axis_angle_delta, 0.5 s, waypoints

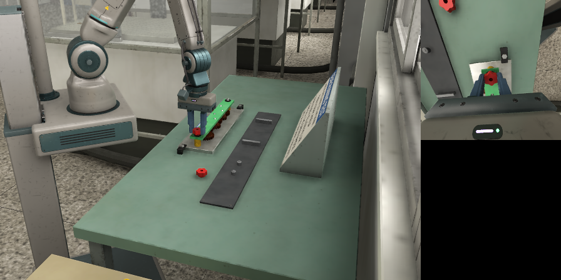R 353 -163 68, 0 0 -100, -74 68 0, 27. Base. Camera -75 -1343 632, 34 84 -43, 93 -37 0

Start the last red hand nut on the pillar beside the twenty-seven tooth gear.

position: 0.0 0.0 1.0; rotation: 0.13 -0.01 -0.99 0.5; gripper: 4.0
